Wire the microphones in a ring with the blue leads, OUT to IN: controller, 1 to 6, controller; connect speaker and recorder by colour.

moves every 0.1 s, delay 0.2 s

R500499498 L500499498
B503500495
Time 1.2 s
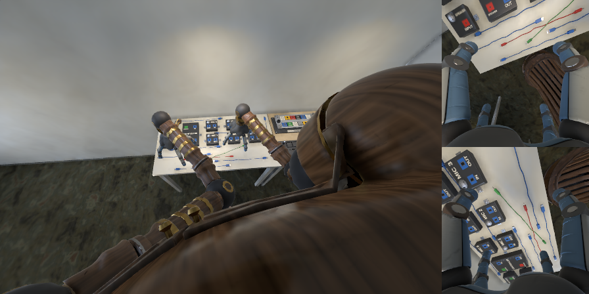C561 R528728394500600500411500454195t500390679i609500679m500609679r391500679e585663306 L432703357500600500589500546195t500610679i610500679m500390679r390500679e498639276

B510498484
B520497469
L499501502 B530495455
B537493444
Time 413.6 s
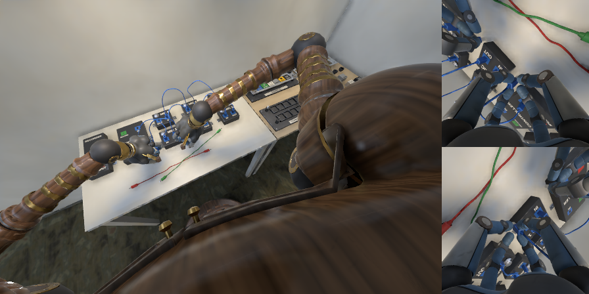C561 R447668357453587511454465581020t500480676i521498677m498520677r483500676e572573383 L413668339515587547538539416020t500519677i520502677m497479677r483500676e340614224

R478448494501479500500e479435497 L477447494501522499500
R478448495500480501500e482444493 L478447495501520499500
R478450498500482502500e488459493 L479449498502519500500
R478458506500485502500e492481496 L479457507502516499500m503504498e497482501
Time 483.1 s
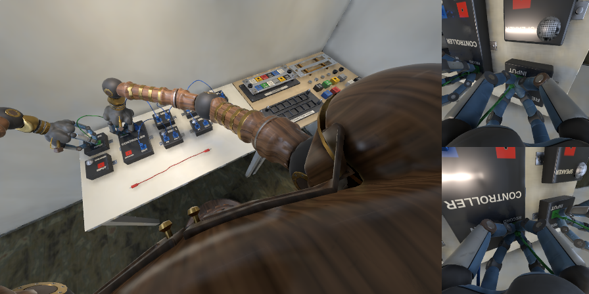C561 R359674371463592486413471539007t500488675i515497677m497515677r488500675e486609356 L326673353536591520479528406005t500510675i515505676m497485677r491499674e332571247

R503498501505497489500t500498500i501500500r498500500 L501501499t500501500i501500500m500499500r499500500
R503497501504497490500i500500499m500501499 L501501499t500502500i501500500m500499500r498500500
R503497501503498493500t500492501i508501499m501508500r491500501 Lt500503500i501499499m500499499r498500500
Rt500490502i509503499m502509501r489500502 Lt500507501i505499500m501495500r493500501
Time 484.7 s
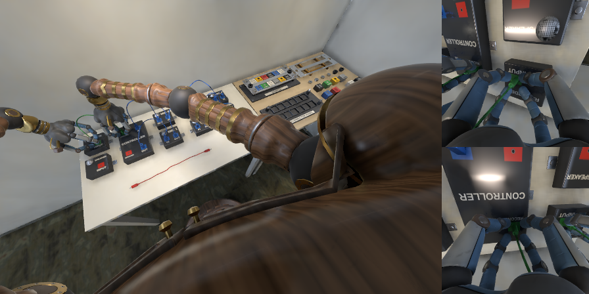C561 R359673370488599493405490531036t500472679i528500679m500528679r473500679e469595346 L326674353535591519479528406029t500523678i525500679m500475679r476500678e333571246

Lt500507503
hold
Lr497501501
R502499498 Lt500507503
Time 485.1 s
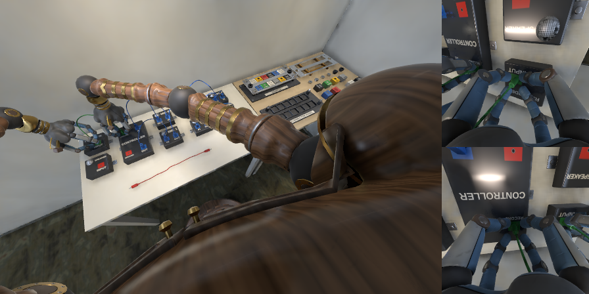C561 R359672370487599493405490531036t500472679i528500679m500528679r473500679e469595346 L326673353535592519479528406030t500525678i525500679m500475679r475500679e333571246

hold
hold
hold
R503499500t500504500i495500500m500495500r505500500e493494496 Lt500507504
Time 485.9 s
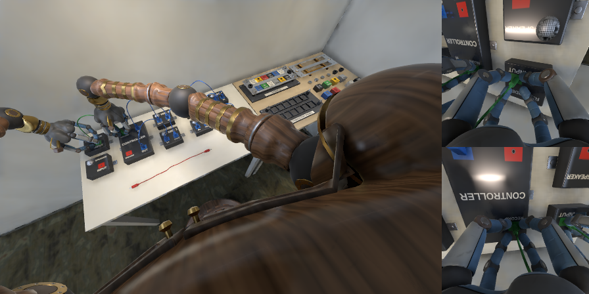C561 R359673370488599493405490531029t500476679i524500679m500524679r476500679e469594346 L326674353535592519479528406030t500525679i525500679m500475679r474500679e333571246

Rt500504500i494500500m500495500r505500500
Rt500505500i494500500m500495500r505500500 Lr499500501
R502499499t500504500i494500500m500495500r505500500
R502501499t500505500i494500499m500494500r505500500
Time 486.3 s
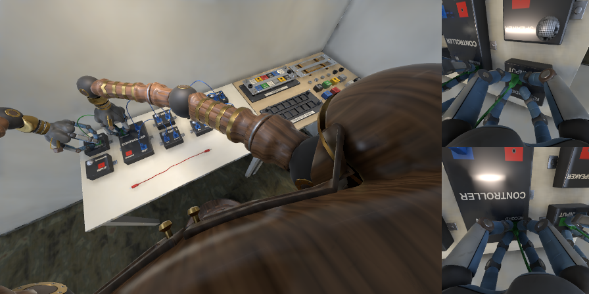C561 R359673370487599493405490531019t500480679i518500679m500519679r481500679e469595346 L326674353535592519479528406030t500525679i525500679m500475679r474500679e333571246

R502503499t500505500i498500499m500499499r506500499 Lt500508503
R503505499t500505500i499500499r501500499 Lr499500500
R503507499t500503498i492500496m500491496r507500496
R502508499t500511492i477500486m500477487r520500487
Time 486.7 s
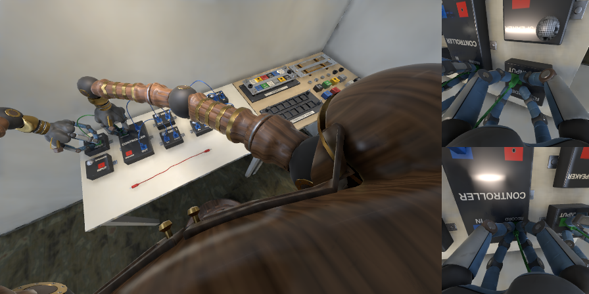C561 R359674370487599493405490531011t500486679i515500680m500516680r485500680e469595346 L326674353535592519479528406030t500525679i525500679m500475679r474500679e333571247

R501507499t500519486i466500476m500465477r531500479 Lt500508503
R502507499t500522484i463501472m501463473r534501475
R503507499500500499500t500522485i463502473m501464474r533501476 Lr500499500
Rt500521486 Lt500508503
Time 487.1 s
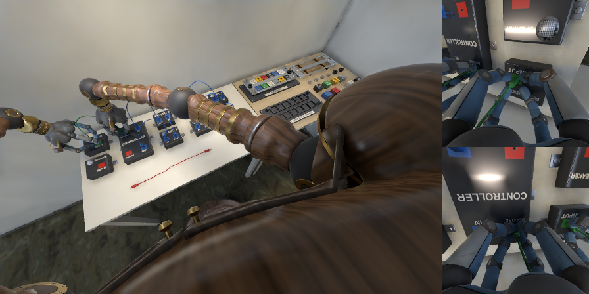C561 R359675371487599493405490531007t500487677i514499679m499514679r487499678e468596346 L325674353535592519479528406031t500525679i525500679m500475679r474500679e333571247

Ri464502474 Lr501500500
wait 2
R502503499
R502500499t500516490i472502482m501472482r525501484
R502499499t500506497i490501495m500490495r509501495
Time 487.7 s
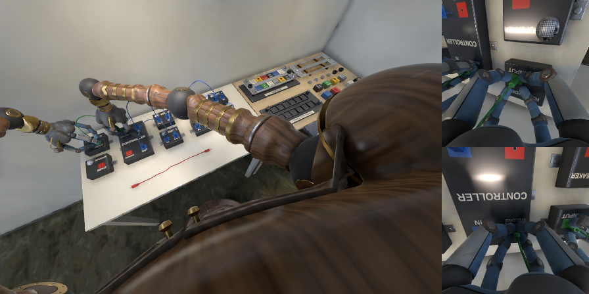C561 R359675371488599493405490531007t500488677i514499679m500514679r488499677e467595345 L325674353535592519479528406031t500525679i525500679m500475679r475500679e333572247

Rt500499500i501500500m500501500r499500500
hold
Rt500499499i501500499m500501499r499500499
Rt500498499i501500499m500502499r498500499
Rt500494500i506500499m500506499r494500500 Lt500507503
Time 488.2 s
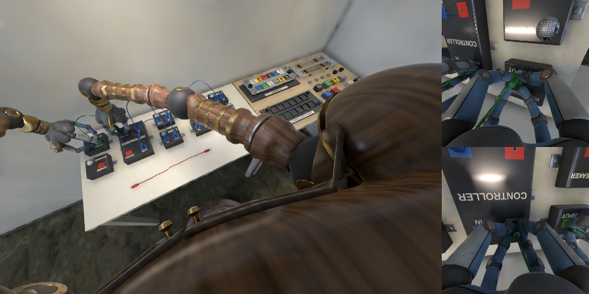C561 R359675371488599493405491531011t500486678i516499680m500517679r486499678e468595345 L326674353535592519479528406031t500525679i525500679m500475679r475500679e333571247

Rt500489501i511501500m500511500r488500501
Rt500492501m500508500r490501501
Rt500494501i505501500r494501501
Rt500496501
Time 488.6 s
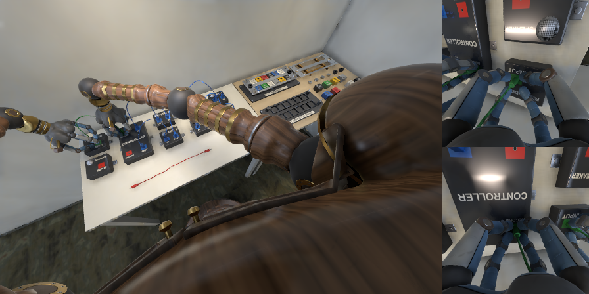C561 R359675370488599493405491531026t500478677i523499678m500524678r478499678e468595345 L326674353535592519479528406031t500525679i525500679m500475679r475500679e333571247

Rt500496502
Rr499500501
R503499499t500502499i495500498m500495498r504500498
Rt500507496i488500494m500488494r512500494 Lt500506503
Rt500499501i501500501m500500501r499500501
Rt500497502
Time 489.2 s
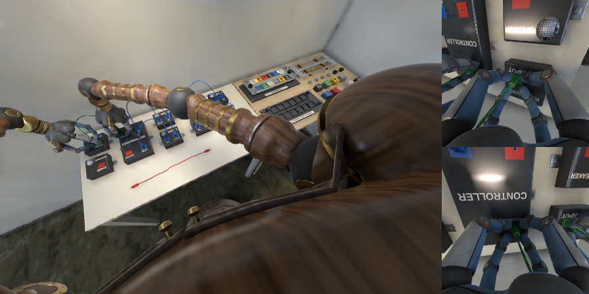C561 R359675370488599493405491531031t500475678i525500678m500525678r475500678e468595345 L326674353535592519479528406031t500525679i525500679m500475679r475500679e333571247

R501498499
R502495499i503500501r497500501 L502498499
R502490499t500497500i503500500m500503500r497500500 L502492499t500509503i502500500m500497500r498500500
R503478499 L502479499499500502500t500508502
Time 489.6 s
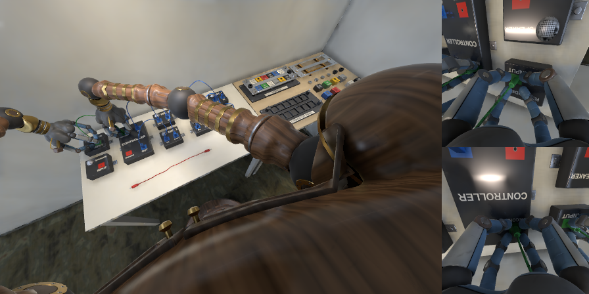C561 R359675370488599493405491531028t500476678i524500678m500524678r476500679e468595345 L326674353535592519479528406030t500525679i525500679m500475679r475500679e333571247

R504465499500500501500 L502465499498501504500t500501499r498500500e500475503
R506453501 L502451499497501507500t500496498e501462506
R507445501499500501500 L502442499495502509500t500495498e504454507
R509441501499500501500 L504440496495502510500e506451506
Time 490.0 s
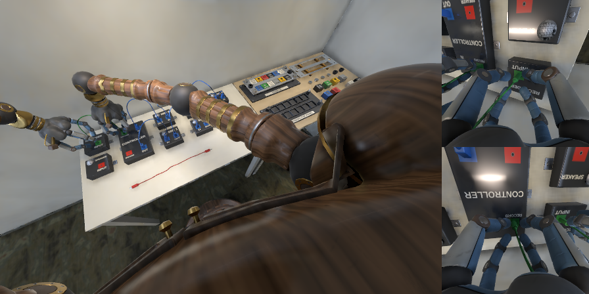C561 R360666370488599494405490531035t500472678i528500679m500527679r473500679e471593349 L326666353533593518478526406041t500533681i527500679m500472678r473500679e333564245

R513445499e506477512 L508445492495502509500t500498499e508455502
R524458492501500497500e510483513 L516460480496501506500e505466489
R535472486503500493500 L525477469e501474476
R546487480504500489500 L533491459500501499500e498483465
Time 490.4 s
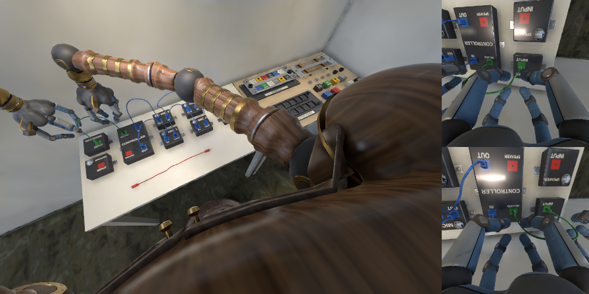C561 R363642371486599493406489531035t500472678i528500679m500527679r473500679e476584356 L327641350519598510473516405037t500528679i527500679m500472679r473500679e334541244

R554496476504501487500e519498514 L538499452501500497500e498488459
R557500474505501486500e521482518 L541502450502500496500e499490457
R558501475505501485500e520465519 L542504450502500496500e497503454
R558501475505501485500e516453516 L541505451501500496500e496514452
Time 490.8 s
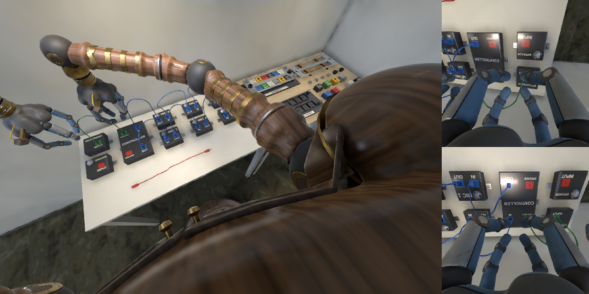C561 R382634363499600500405499531035t500472678i528500679m500527679r473500679e486583365 L340635334518598510472515405036t500528679i527500679m500472679r473500679e335529228

R558501475505501485500e512446511 L540508452501500496500e499512456
R557501476505501485500e507443504 L540515454501499495500e501508463
R557503477505501485500e504456500 L539521457502499495500e502509468
R556511480504501485500e500468497 L538527460502500496500e501514473
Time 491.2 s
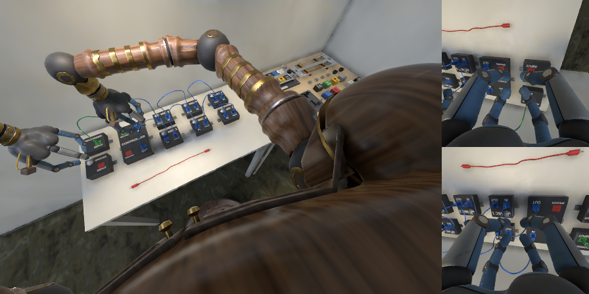C561 R407635353519598510407515533035t500472678i528500679m500527679r473500679e495564373 L357638312522597513473518405036t500528679i527500679m500472679r473500679e335529207

R553519484504501486500e498485497 L535529464501500496500e499518476
R549528488505501486500e492491495 L528523472501500496500e500516485
R547537492506501486500e488500493 L520516480e500511491
R547540493506502486500e489513496 L511508489500500499500
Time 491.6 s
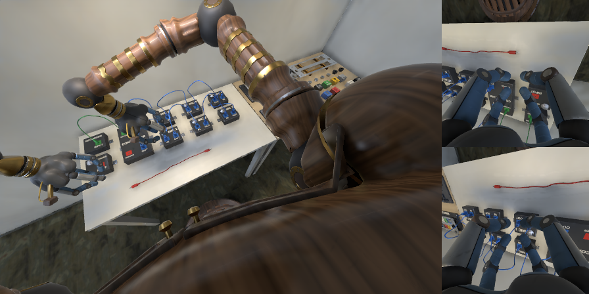C561 R432639345539590518412530536035t500472678i528500679m500527679r473500679e497548373 L374649295527595516476523406036t500528679i527500679m500472679r473500679e336533194

R546540493505501487500e489525497 L504502497
R543538494505501488500e490527497
R538534495505501489500e490524496
R527524496504500492500e493519497
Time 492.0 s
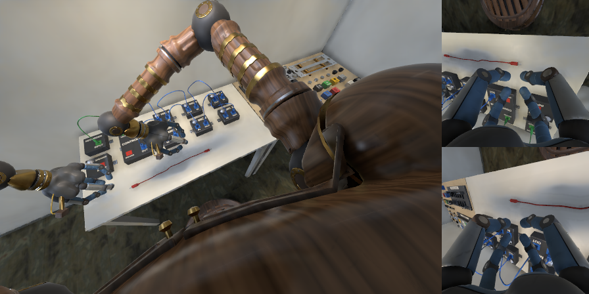C561 R451653342554580525419542540035t500472678i528500679m500527679r473500679e493552372 L379654290529594517476524406036t500528679i527500679m500472679r473500679e336536191

R516513497502500496500
R508505498
hold
R501500500500500500500
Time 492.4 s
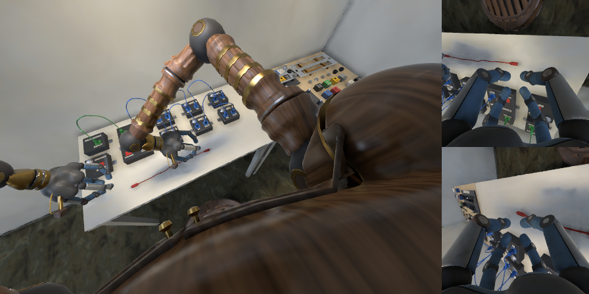C561 R465665340565570530426551544035t500472678i528500679m500527679r473500679e491559371 L379653290530594516476524406036t500528679i527500679m500472679r473500679e336535190

hold
hold
hold
L502499499
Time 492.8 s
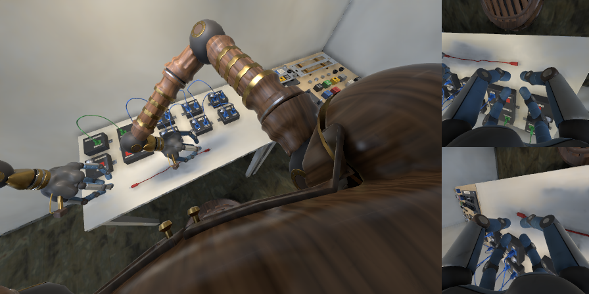C561 R466666340566569530426551544035t500472678i528500679m500527679r473500679e491560371 L379653290530594516476524406036t500528679i527500679m500472679r473500679e336535190

R501500500
hold
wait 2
R505504501
R509509503
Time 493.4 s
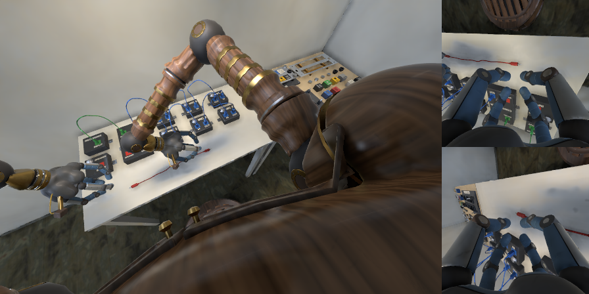C561 R466666341566569530426551544035t500472678i528500679m500527679r473500679e490560371 L379653290530594516476524406036t500528679i527500679m500472679r473500679e336535190

R515516505
R520522507
R522524508e508512504
R520522508
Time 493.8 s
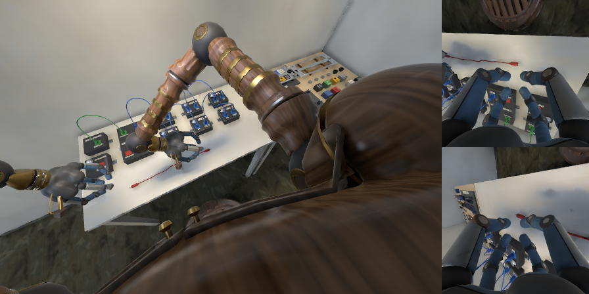C561 R469670342566569530426551544035t500472678i528500679m500527679r473500679e493562372 L379653290530594516476524406036t500528679i527500679m500472679r473500679e336535190

R515518506
R510513504t500502500i498500500m500498500r503500500
R506506501t500508500i492500500m500492500r508500500
R503503500t500511500i489500500m500489500r511500500
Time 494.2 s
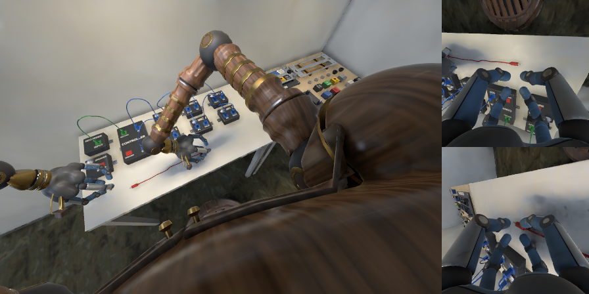C561 R477681345566569530426551544035t500472678i528500679m500527679r473500679e497568374 L379654290530594516476524406036t500528679i527500679m500472679r473500679e336536190

Rt500501500i497500499m500497499r503500499
R501501500t500504498i492500496m500492496r509500496
Rt500503498i493501496m501493496r507500496
R501501500t500505498
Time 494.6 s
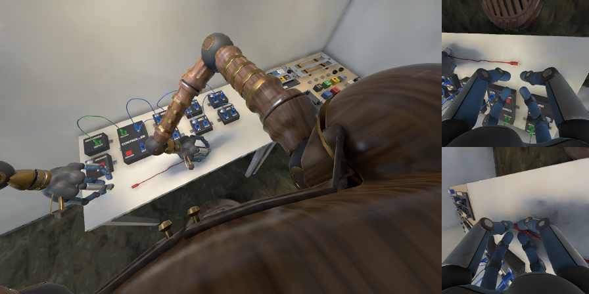C561 R478683346566569530426551544020t500481679i521499679m499520679r481500679e497569374 L379654290530594516476524406036t500528679i527500679m500472679r473500679e336536190

hold
Rm502495498
R501497499
R501494499500500501500
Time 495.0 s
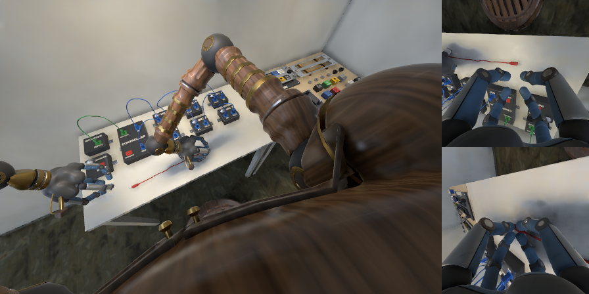C561 R478684346566569530426551544014t500484676i518498677m498517677r487500675e497570374 L379654290530594516476524406036t500528679i527500679m500472679r473500679e336536190

R501490499498500504500
R501487499496500509500 L502500500500500501500
R501488499493500516500e536479516 L505501502498500504500
R500491499490500521500e551479519 L510502504495500508500
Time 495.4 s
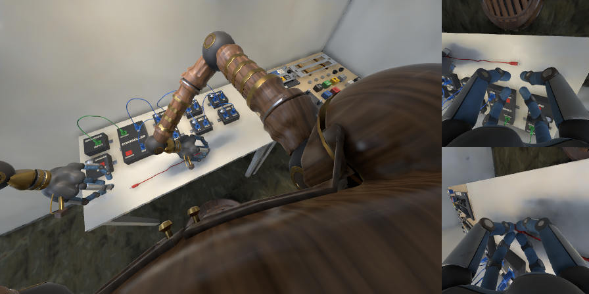C561 R478681346564571529425550543013t500484676i518498677m498517677r487500675e500568375 L379654290530594516476524406036t500528679i527500679m500472679r473500679e336536190

R500492499489500524500e563484519 L515504507492500514500e493494549
R500494498488500525500e571491516 L520506509490500518500e490510559
R499495498488501525500e574497512 L521507511489500521500e490521571
R498495497489501525500e576503507 L521508511488500522500e494528582
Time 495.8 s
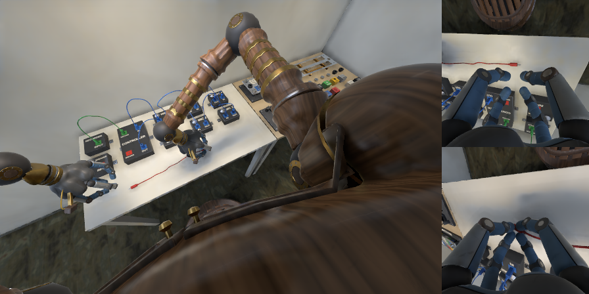C561 R477678345540590519413531538013t500484676i518498677m498517677r488500675e521559383 L382656291518598510474514405036t500528679i527500679m500472679r473500679e334532203

R498496497489500524500e576509501 L521508511488500521500e501534587
R498497497489500523500e576514496 L522508511489500521500e508539587
R499497498490500523500 L521509510489500520500e518536587
R499498498491500522500 L520509509490500519500
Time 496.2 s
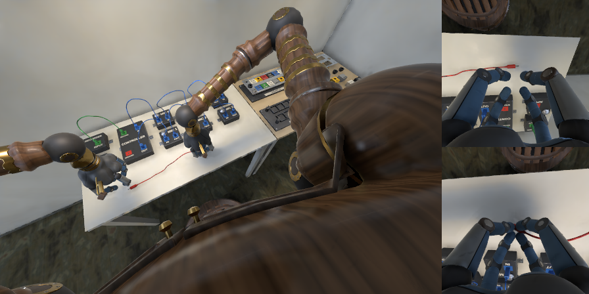C561 R474676343505600502407504535013t500484676i518498677m497517677r488500675e552559386 L389659295488599492473489404036t500528679i527500679m500472679r473500679e331543235

R498498497491500520500 L519508509490500518500
R498498497492500518500e550519483 L519508509490500518500
R498498498493500517500 L519509509490500518500
R498499498494500513500 L518509509490501517500e549517564
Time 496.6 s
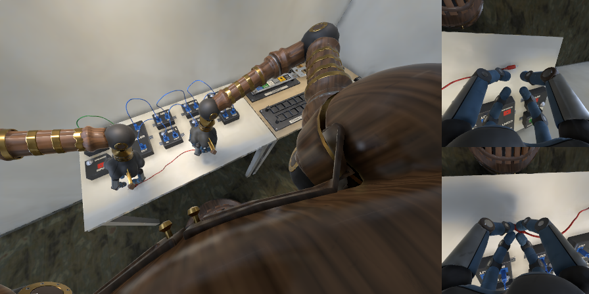C561 R471675342474596488409480536013t500484676i517498677m497517677r488500675e581567381 L396662299461589478480468407036t500528679i527500679m500472679r473500679e341554270

R499500498496500508500 L516509507491501515500e550506556
R499500498 L511506504494500511500e541500540
L504502501498500505500
hold
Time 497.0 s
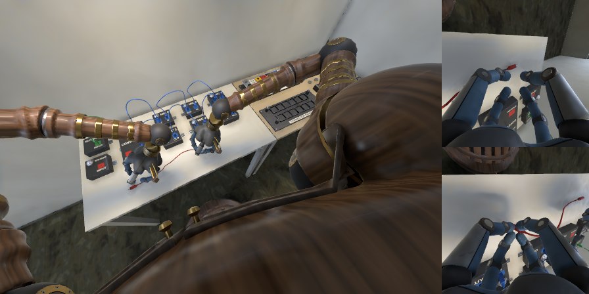C561 R470675341457588480414467539013t500484676i517498677m497517677r488500675e594574375 L403667303440572466489451414036t500528679i527500679m500472679r473500679e361561298

hold
R499499498500500501500
hold
hold
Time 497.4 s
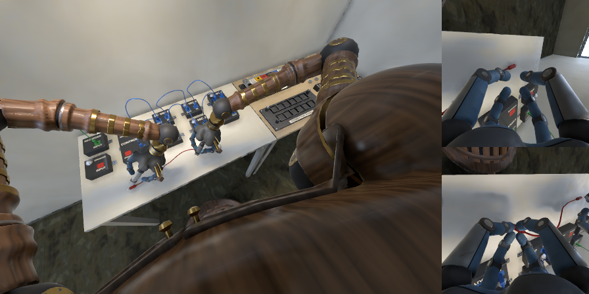C561 R470674341457588480414466539013t500484676i517498677m497517677r488500675e595573375 L404666304437569465492449414036t500528679i527500679m500472679r473500679e366559303

R500500499
hold
R499500498 L498501498
R498500498
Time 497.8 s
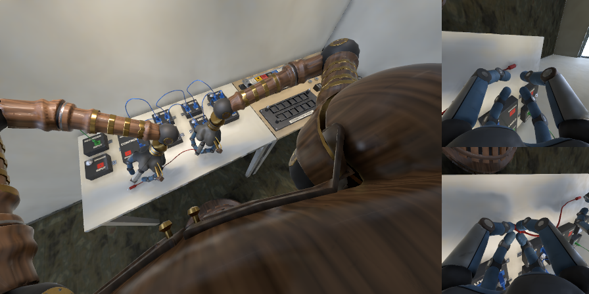C561 R470674341456587480414466539013t500484676i517498677m497517677r488500675e596573374 L404666304437569465492449415036t500528679i527500679m500472679r473500679e366559303

hold
L499500499
hold
hold
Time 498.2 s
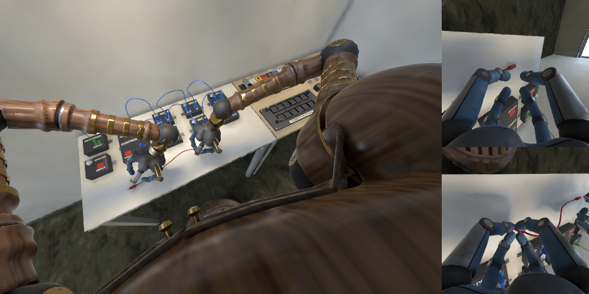C561 R469674341456587480414466539013t500484676i517498677m497517677r488500675e595574374 L403667303437569465492449414036t500528679i527500679m500472679r473500679e366559303

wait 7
L496503497
L492508494500499500500
L485515489500498500500
L480520487500498500500
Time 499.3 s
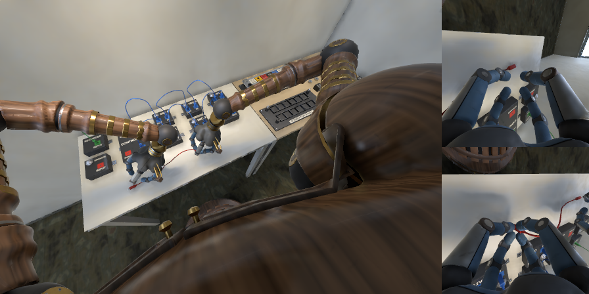C561 R469674341456587480414466539013t500484676i517498677m497517677r488500675e595574374 L402668303437569465492449415036t500528679i527500679m500472679r473500679e365560302

L478523486500498499500e488509488
L480522486
L484518489501499500500
L490513492
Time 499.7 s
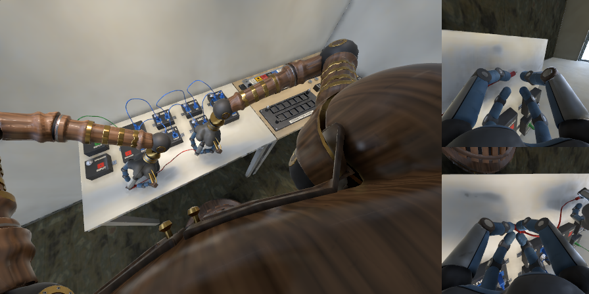C561 R469674341456587480414466539013t500484676i517498677m497517677r488500675e595574374 L394677298438569462494448415036t500528679i527500679m500472679r473500679e361564298

L495507496
L498504497t500497500i497500500m500502500r503500500
Lt500492500i492500500m500507501r509500500
L499502499t500488500i490500500m501510501r511500500
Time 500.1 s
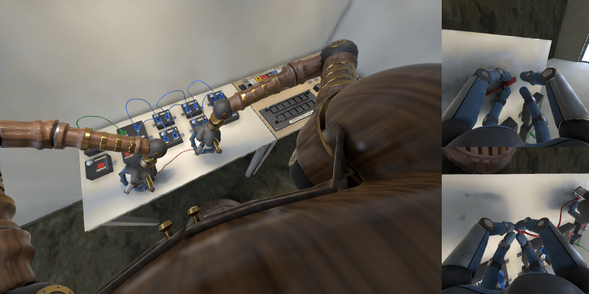C561 R469675341456587480414466539013t500484676i517498677m497517677r488500675e595574374 L390682295438569462495449414036t500528679i527500679m500473678r473500679e358567295

Lt500495500i495500500m501510500r506500499
L500501499t500495500i495500500m501506500r505500499
Lt500499498i496499497m501504497r504500497
L500500499t500496497i492498495m501506495r507500496
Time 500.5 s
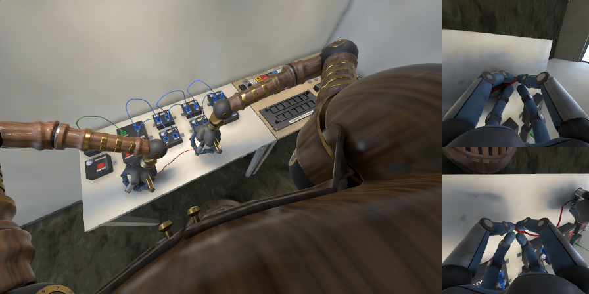C561 R469675341456587480414466539013t500484676i517498677m497517677r488500675e595574374 L390683295438569462495449414018t500518679i520501680m499481680r482500679e358568295

L500498499
L500496499t500497499i492498497m502507497r505500498
L500492499m503506498
L500490499
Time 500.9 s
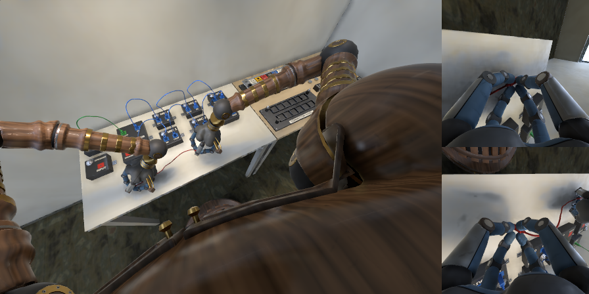C561 R469675341456587480414466539013t500484676i517498677m497517677r488500675e595574374 L390683295438569463495449414012t500515676i517503677m497483677r488500675e358568295

L500492499i494497497
L500495498
hold
hold
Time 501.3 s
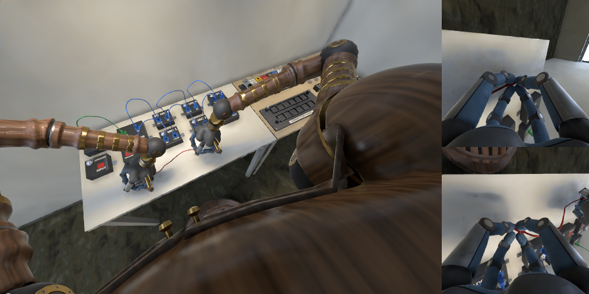C561 R469675341456587480414466539013t500484676i517498677m497517677r488500675e595574374 L390680295438569463495449414011t500514676i516503678m497483678r489500675e357565294

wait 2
R499499498500501500500 L499499499
R493498496500502500500 L495496498503499497500
R485496492501504500500 L489493497508498494500
R474494488501507501500 L481488495513498491500e471467462
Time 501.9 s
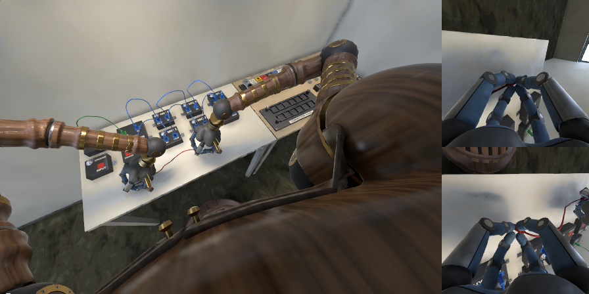C561 R469674341456587480415466539013t500484676i517498677m497517677r488500675e595575374 L390679295438569462495449414011t500514676i516503678m497483678r489500675e357565294

R467492484501509502500 L476485493516497488500e467454449
R465492483502510502500 L476484493516497487500
R466492485502510502500 L477485494516497487500
R468492486501510503500 L478485494515497487500
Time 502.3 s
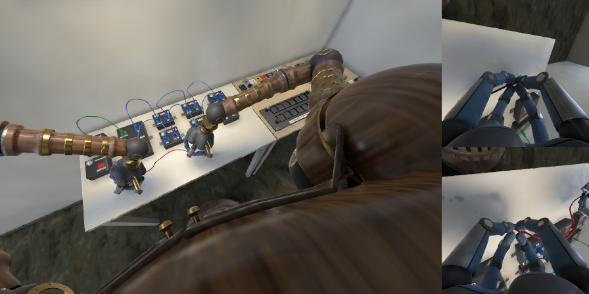C561 R459673336453587485419464547013t500484676i517498677m497517677r488500675e588584376 L383675294449582474493465406011t500514676i516503678m497483678r489500675e346552278

R468493486501509503500e471529501 L478486494515497487500
R468494485501509503500e466528500 L478487495515496487500
R468494485501509503500e466527499 L477488495514496486500
R464496486501509504500e461528496 L475491496514496486500
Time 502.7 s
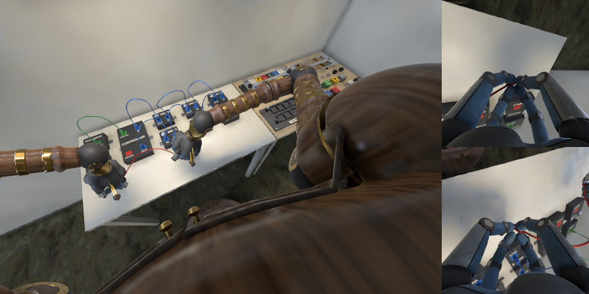C561 R444670331448585493428461558013t500484676i517498677m497517677r488500675e576598377 L374670293467594492493489401010t500514676i516503678m497483678r489500675e334540245

R459498486501509504500e456531493 L472494497515496486500
R454501486500509504500e451531490 L469499497515496485500
R450504487500510505500e448529487 L466505498515496484500e507515432
R448507488501510505500e447527484 L464509499515496484500e507523442
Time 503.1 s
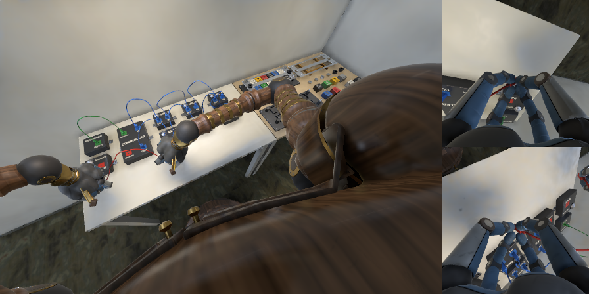C561 R428668325444583501439458567013t500484676i517498677m497517677r488500675e558610375 L364666292487599511499511401010t500514676i516503678m497483678r489500675e332534211

R447508488500509505500e448525481 L464510499514496485500e507526453
R447508488500508505500e451522479 L465509500513496485500
R449508488500508505500e453519477 L466510501513496485500
R449507488500508506500e454516476 L466510501513497485500e510564462
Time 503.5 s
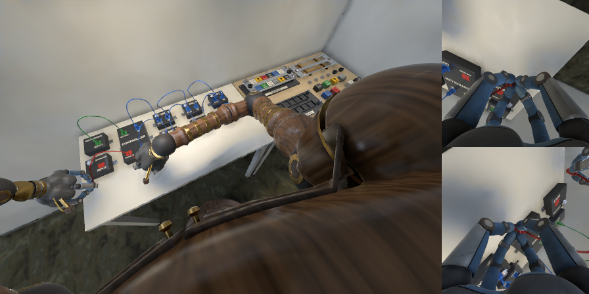C561 R404670320440580509452455575013t500484676i517498677m497517677r488500675e535622369 L349669292509594532510531405010t500514676i516503678m497483678r489500675e336541185

R447507488500508506500e454513475 L466510499513497484500e510563473
R451508490500507506500e458510475 L471510501512497486500e507551488
R458508493501506506500e466507478 L478510504509498489500e504543498
R469508496501504504500e475505483 L489510506506499492500e503536503
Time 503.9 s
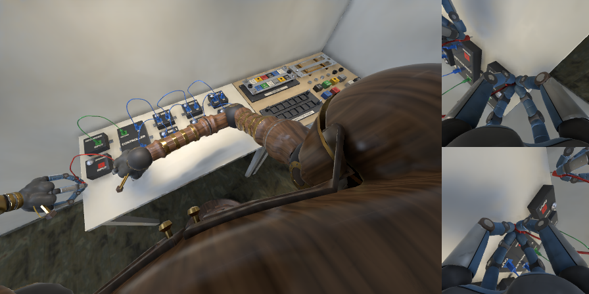C561 R381674315437576516464453581013t500484676i517498677m497517677r488500675e514629359 L334673293529582550524544413010t500514676i516503678m497483678r489500675e340565170

R481508500500502503500e485502489 L498509507503499496500e501523505
R490506502e493501495 L503507506e499512506
R497503502 L503503503e499506504
R500501501 L502500501e499503503
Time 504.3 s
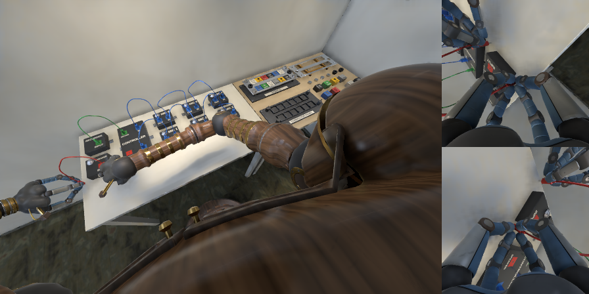C561 R367678313435573521472451583013t500484676i517498677m497517677r488500675e503631351 L328677295538572558532548419010t500514676i516503678m497483678r489500675e342579170

Le499502503
L501499499501500500500
hold
R501499500
